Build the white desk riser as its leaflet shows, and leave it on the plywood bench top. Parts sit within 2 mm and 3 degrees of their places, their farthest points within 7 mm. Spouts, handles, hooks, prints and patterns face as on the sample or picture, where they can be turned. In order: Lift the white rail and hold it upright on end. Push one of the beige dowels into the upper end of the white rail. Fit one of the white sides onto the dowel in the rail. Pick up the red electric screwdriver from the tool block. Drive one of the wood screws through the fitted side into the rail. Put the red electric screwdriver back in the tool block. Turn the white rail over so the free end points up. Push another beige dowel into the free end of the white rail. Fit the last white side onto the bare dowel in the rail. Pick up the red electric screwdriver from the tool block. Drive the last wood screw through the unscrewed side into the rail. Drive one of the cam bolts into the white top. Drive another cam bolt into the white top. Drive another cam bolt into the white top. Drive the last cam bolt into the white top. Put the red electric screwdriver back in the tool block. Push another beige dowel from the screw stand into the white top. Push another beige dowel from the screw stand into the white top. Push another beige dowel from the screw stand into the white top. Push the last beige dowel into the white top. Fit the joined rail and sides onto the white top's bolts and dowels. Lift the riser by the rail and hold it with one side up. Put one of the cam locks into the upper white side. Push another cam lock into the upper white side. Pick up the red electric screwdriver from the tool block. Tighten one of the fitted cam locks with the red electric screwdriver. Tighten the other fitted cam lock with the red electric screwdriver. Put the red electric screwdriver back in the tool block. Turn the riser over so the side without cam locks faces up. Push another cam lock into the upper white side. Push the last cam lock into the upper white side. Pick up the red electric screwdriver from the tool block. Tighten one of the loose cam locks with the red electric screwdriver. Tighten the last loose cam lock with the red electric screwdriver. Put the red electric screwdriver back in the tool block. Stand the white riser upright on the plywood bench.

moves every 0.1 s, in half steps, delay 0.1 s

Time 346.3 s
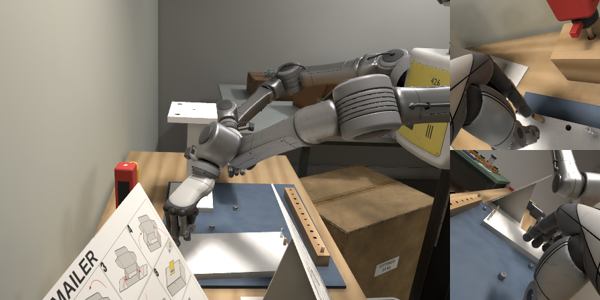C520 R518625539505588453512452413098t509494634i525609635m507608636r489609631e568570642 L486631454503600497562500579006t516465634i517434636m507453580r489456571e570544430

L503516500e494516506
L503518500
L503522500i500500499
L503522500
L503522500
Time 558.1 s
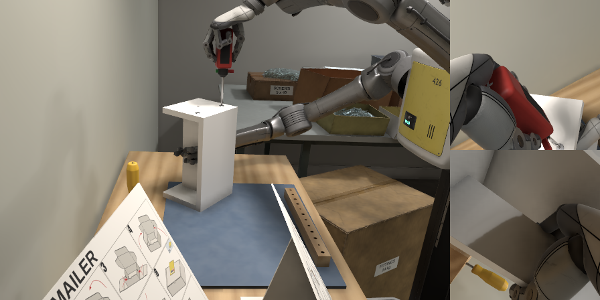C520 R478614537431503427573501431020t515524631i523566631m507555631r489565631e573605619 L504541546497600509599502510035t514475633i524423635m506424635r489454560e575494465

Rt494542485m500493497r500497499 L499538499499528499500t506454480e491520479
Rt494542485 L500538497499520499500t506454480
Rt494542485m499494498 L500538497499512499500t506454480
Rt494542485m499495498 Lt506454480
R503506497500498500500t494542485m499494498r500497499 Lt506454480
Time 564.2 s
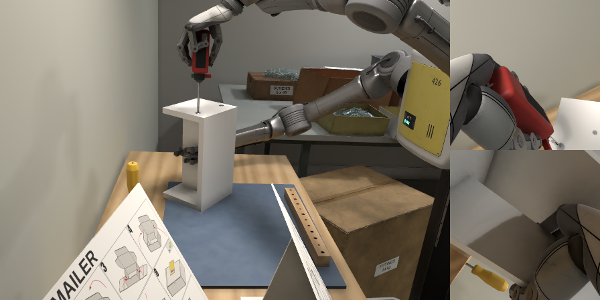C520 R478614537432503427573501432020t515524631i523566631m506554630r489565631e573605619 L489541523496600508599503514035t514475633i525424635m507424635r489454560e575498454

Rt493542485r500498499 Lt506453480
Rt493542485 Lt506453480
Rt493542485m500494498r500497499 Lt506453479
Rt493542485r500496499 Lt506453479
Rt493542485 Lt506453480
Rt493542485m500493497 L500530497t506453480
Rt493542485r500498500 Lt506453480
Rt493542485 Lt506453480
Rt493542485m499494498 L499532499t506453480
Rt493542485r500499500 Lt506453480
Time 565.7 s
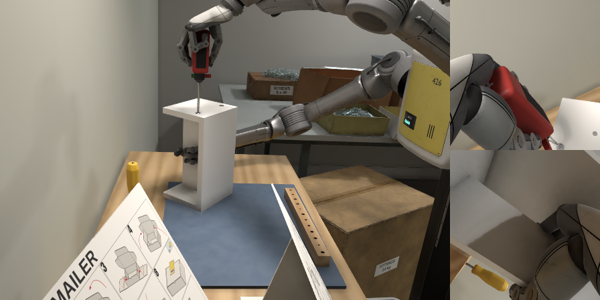C520 R478614537432503427573501432020t515524631i523566631m506554630r489564631e573605619 L489541523496600509599503515035t514475633i525423635m507424635r489454560e575498453

Rt493542485 L500538497497526497500t506453480
Rt493542485r500497499 L499538496499530496500t506453480e495522477
Rt493542485 L497538497500528497500t506453480e493522479
Rt493542485 L497538497499524499500t506453480e493522481
Rt493542485r500497499 L500538497499516499500t506453480
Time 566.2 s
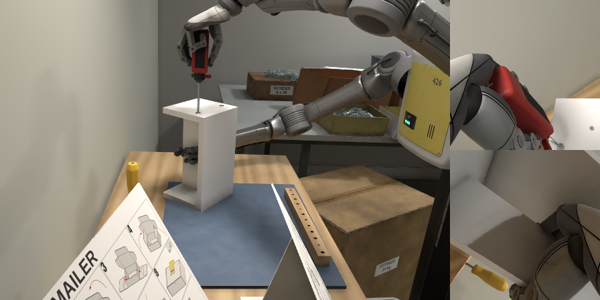C520 R478614537431503427573501431020t515524631i523566631m507555631r489564630e573605619 L488541523497600509600503499035t514475633i525424635m507424635r489454560e575499451

Rt493542485 Lt506453480
Rt493542485 Lt506453480
Rt493542485 Lt506453480
Rt493542485r500498500 Lt506453480
Rt493542485 L499534499t506453480
Rt493542485 L500528497t506453480
Rt493542485 L501514499t506453480
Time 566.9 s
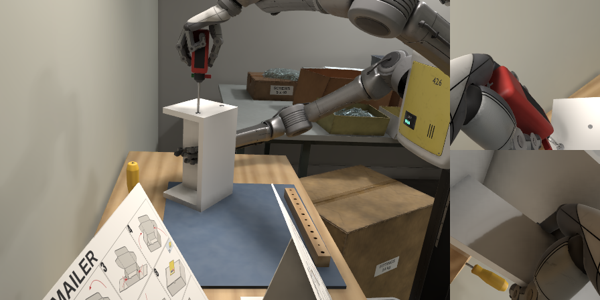C520 R478614537431503427573501431020t515524631i523566631m507555631r489564630e573605619 L488541523497600509600503494035t514475633i525423635m507424635r489454560e575500450

Rt493542485 L501500499t506453480
Rt493542485 L501486496t506453479
Rt493542485m499493497 L500474492t506453479
Rt493541485 L491482476500502500500t506453479
Rt493541485 L481506457500500500500t506453480
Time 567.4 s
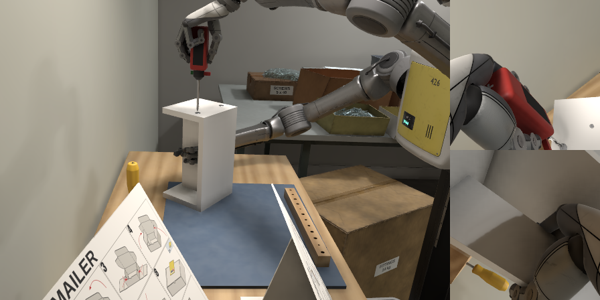C520 R478614537432503427573501432020t515525631i523566631m506555631r489564630e573605620 L487538521499600508600502492035t514475633i526424635m508424635r489454560e575499449

Rt493542485 L470538440501496501500t506453480
Rt493541485m500492496 L463554430501496501500t506453479e491536470
Rt493542485 L460562427500496500500t506453479e491540473
Rt493542485m499493497 L459564426500496500500t506453479e488544476
Rt493542485m499495499 L459564426501494501500t506453479e488548476
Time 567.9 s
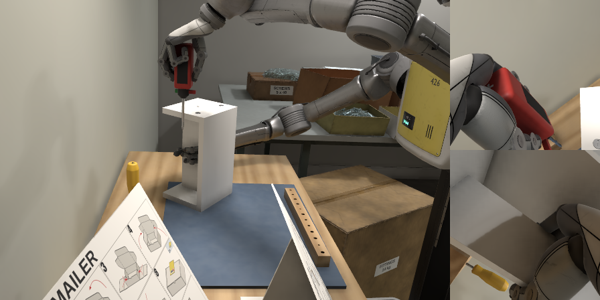C520 R478614536432503427573501432019t515524631i524566631m507554630r489564630e573605620 L478550506499600508600502495035t514475633i526424635m508424635r489454560e574505443

Rt493542485 L460564424501494501500t506453479e488548479
Rt493542485m499493497 L460564427t506453479e488550484
Rt493542485 L460562427500496500500t507453479e486550491
Rt493542485m499492496 L460564427500494500500t507453479e485554495
Rt493542485m500492496 L460564427t507453479e486550500
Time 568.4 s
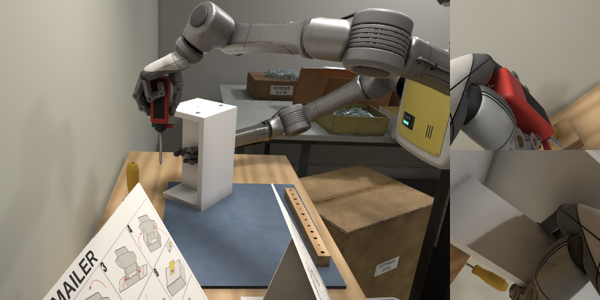C520 R478614536432503427573501432020t515524631i523566631m506555631r489564630e573605620 L466569486499600509600502500035t514475633i526424635m508424635r489454560e571519436

Rt493542485 L460564427500496503500t507453479
Rt493542485 L460562427500494503500t507453479
Rt493542485m500494498 L463560430t507453479
Rt493542485 L466556436500496500500t507453479
Rt493542485 L474542453500496500500t507453479
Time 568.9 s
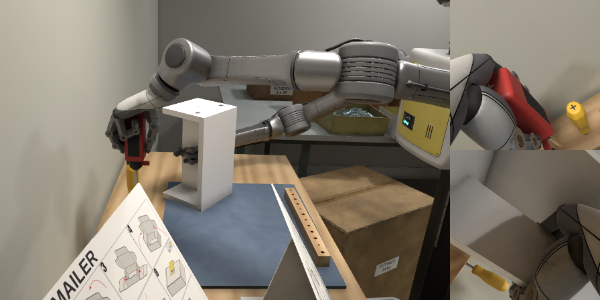C520 R478614536432503427573501432020t515524631i523566631m507555630r489564630e573605620 L456584469498600509600502503035t514475633i526424635m508424635r489454560e569529436

Rt493542485 L484526469t507453479
Rt493542485 L495508486t507453479
Rt493542485 Lt507453479
Rt493542485 Lt507453479
Rt493542485 L504496501499498501500t507453479
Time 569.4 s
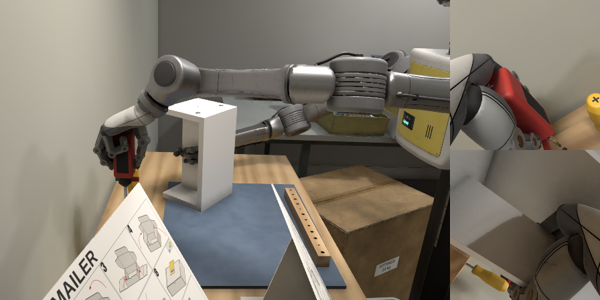C520 R478614536432503427573501432020t515524631i523566631m507555631r489564630e573605620 L452590463498600509600502504035t514475633i526424635m508424635r489454560e567536440

Rt493542485 Lt508453479
Rt493542485 Lt508453479
Rt494542485 Lt508453479
Rt494542485 Lt508453479
Rt494542485r500498500 Lt508453479
Rt494542485 L507496502t508453479
Rt494542485 Lt508453479
Rt494542485r500499500 Lt508453479
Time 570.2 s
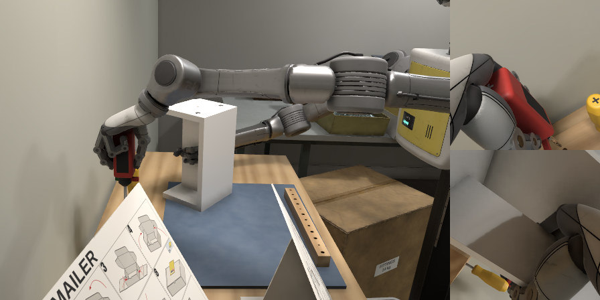C520 R478614536432503427573501432020t515524631i523566631m507555631r489564631e573605620 L452590464497600509600502505035t514475633i526424635m508424635r489454560e567536439

Rt494542485 Lt508453479
Rt494542485 Lt508453479
Rt494542485 L504500499t508453479
Rt494542485 L506506500t508453479
Rt494542485 L506512500
Rt494542485 L506518500499500499500
Rt494542485r500498499 L506522500
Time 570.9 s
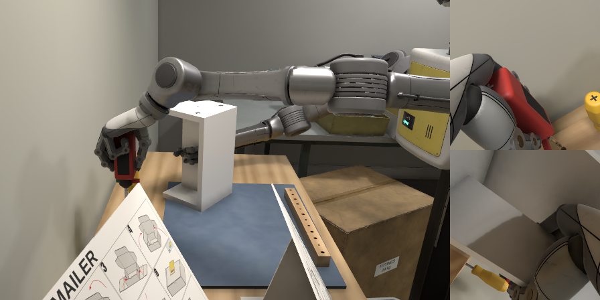C520 R478614536432503427573501432020t515524631i523566631m507555631r489565631e573605620 L453592464497600509600502505035t514475633i526424635m508424635r489454560e567537439

Rt494542485 L504520501
Rt494542485r500497499 L503520500
Rt494542485r500496499 L504530499
Rt494542485 L506540500e491526514
Rt494542485r500497500 L506548500e493528515
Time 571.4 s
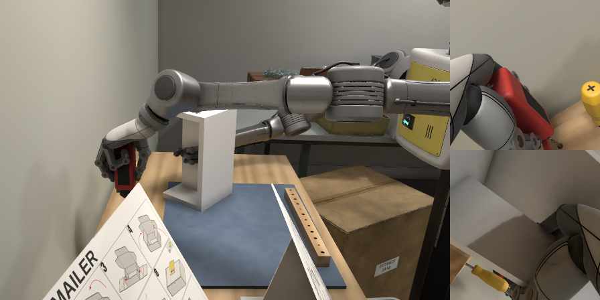C520 R478614536432503427573501432020t515524631i523566631m507555631r489564630e573605620 L453600464498600508600501505035t514475633i526424635m508424635r489454560e566542440

Rt494542485r500499500 L503546500
Rt494542485 L504540499
Rt494542485r499500500 L506528500
Rt494542485r500498500 L506514500
Rt494542485r500497499 L506506500
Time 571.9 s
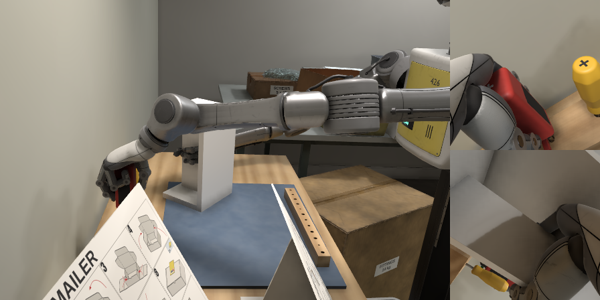C520 R478614536432503427573501432020t515524631i523566631m507555631r489565631e573605620 L453610464498600508600501505035t514475633i526424635m508424635r489454560e566547441

Rt494542485i499487496
Rt494542485r500498499
Rt494542485r500497500 L504496499
Rt494542485
R503494500500500494500t494542485
Rt494542485r500501500
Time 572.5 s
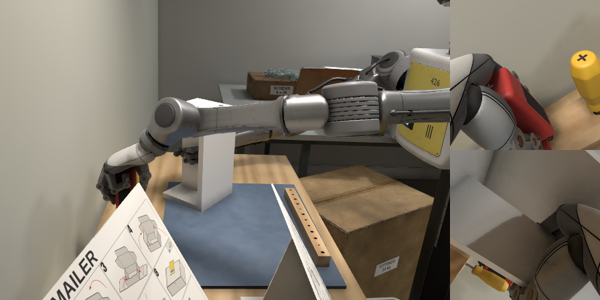C520 R478614536432503427573501432019t515524631i523565630m507555631r489564631e573605620 L453611464498600508600501505035t514475633i526424635m508424635r489454560e566547441

Rt494542485i499488497
R504496499500500500500t494541485r500497499 L506496500
R504494499501500496500t494541485r500493498
Rt494541485r500494498
Rt494541485r500496499
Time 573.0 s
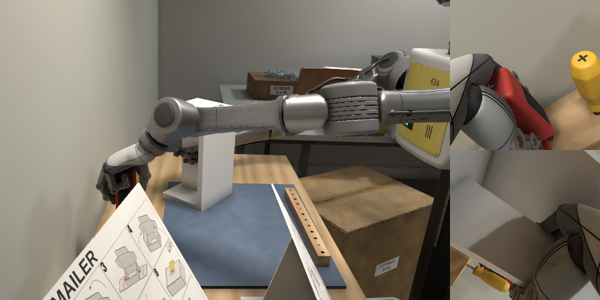C520 R478614536432505427573500432020t515525631i524566631m507555631r489564630e573604620 L452611464498600508600501505035t514476633i526424635m508424635r489454560e566547441

Rt494541485
Rt494541485
R504494499501500496500t494541485
Rt494541485
Rt494542485 Lt511452479m498525489
Rt494541485
R503498500499500501500t496528493i499492498m499495498r500498500 L506498500t507467489i498516495m498517493
R503504500498500507500t498507499i500498500m500499500r500499500 Lt502492499i499504499m499504499
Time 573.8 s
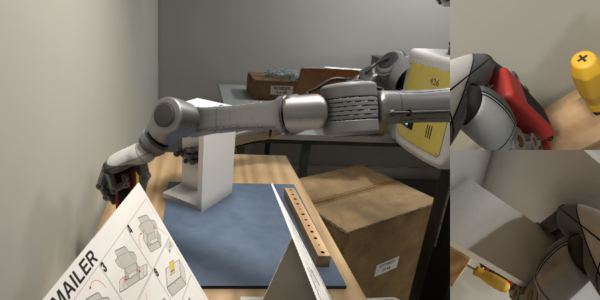C520 R478614536432505427573501432020t514524631i524566631m507555631r489564630e573604620 L452611464498600508600501505036t514476634i526424635m508424635r489454560e566547441

R503510500498500507500t500500499i500501500m500501500r500501500 Lt500501500i500499500m501500500
Rt500501500 Lm501499500
R503508500t500502500m500501500r500502500 Li500499500
Rt500502500i500501500m500501500 Lt500500499m500499500
Rt500500499i500503500m501504500r500504500 Lt500503500i500497500m500497500
Rt499495501i501512503m501514502r500510500 Lt499507500i500493500m499493500r500502504
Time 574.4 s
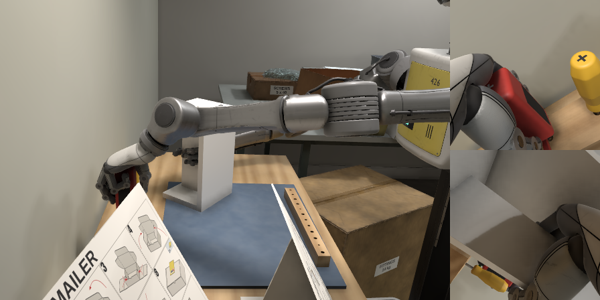C520 R478614536432502427573502432027t514520631i524569631m507557631r489566631e573605619 L453611464498600508600502505041t514479633i526422635m508421635r489454560e566547441

Rt498490502i501520504m501517503r500513501 Lt499508500i500490500m499491500r500503507
Rt498488502i501521503m500524503r500519501 Lt499508500i500489500m499490500r500503507
Rt498489501i500515501m499522502r499516501 Li500493500r500501506
Rt498490500i500511500m499520501r499516500 Li500498500m500498500r500500504
Rt498490500i500510500m499516500r500514500 Lt500500501i500501500
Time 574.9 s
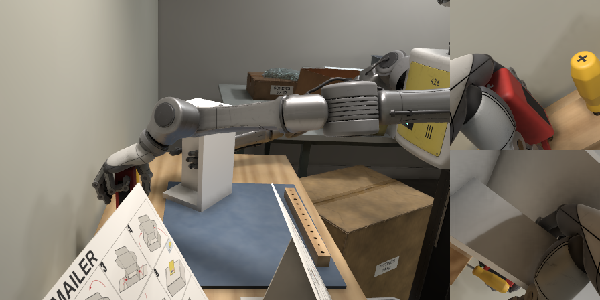C520 R478615536432502427573502432065t512508633i525593635m508585635r489587632e573605619 L452611464498600508600502505063t512488634i526409635m507410636r489457568e566547441

Rt498490500i500510500m499513500r500513500 Lm500501500
Ri500507500m499509500 Lt500499500r500500501
Ri500503500
Rt500501500i500499500 L506498500
Rt500502500i500498500
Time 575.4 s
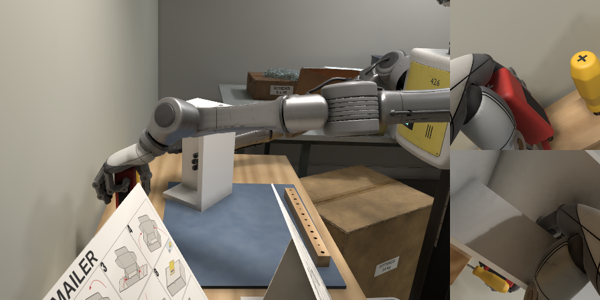C520 R478615536432502427573502432092t510497634i525605635m506605635r489604632e573605619 L453611464498600508600502505062t512488634i526410635m507410636r489457571e566547441

Rt500503500
R503496500 L506496500
hold
R503494500 L506492500
L506484500
L506468500
R503496497 L506452500
